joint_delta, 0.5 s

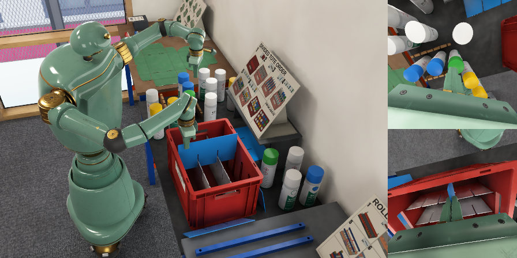R joints 95 14 -72 73 127 -132 65, 573 -72 264, 1 0 -100, -64 77 -1, 2. L joints 122 78 -99 113 -124 123 0, 423 400 302, 0 0 -100, 14 -99 0, 0. Torso joints 269. Base. Camera 1014 -1072 1264, -29 71 -64, 92 38 1

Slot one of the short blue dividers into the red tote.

R374497528507335578430498 L499500500500500499501501
